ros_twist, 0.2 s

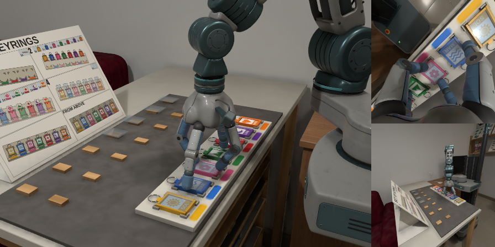R 380 88 885, 0 0 -100, 100 0 0, 38, tips 0 -28 156, 97 0 156, 0 29 156, -97 0 156. Camera 106 743 1276, 41 -82 -39, -89 -45 0

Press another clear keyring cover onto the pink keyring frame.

twist: {linear: {x: 0.000, y: 0.000, z: 0.026}, angular: {x: 0.00, y: 0.00, z: 0.00}}
gripper: {position: 0.023}
thumb: {thumb_x: 0.000, thumb_y: 0.000, thumb_z: 0.000}
index: {index_x: 0.000, index_y: 0.000, index_z: 0.000}
middle: {middle_x: 0.000, middle_y: 0.000, middle_z: 0.000}
ring: {ring_x: 0.000, ring_y: 0.000, ring_z: 0.000}
